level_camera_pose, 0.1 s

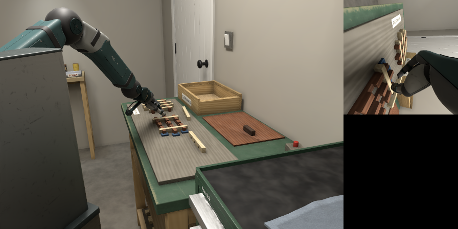R -58 403 1171, 67 72 20, -19 -9 98, 9, tips 15 29 124, 15 65 125, 6 41 66. Base. Camera 465, -1 34 94, 100 4 0
R486601543567572520481491598009t500500500i500500500m500500500 B500500500

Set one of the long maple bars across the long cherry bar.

R490599545553583518503477597010t500501500m500502505
